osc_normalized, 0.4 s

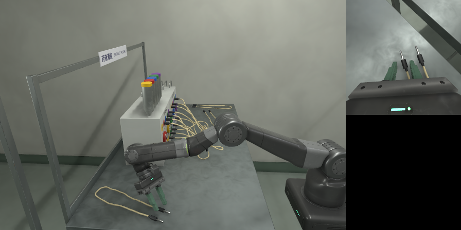R 724 143 26, -42 31 -85, 59 81 0, 35. Base. Camera 549 877 686, 13 -93 -36, -99 -13 -5

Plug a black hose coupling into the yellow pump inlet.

[-0.005, 0.002, -0.053, 0.002, 0.005, -0.002, 1.00, 0.000, 0.000, 0.000]
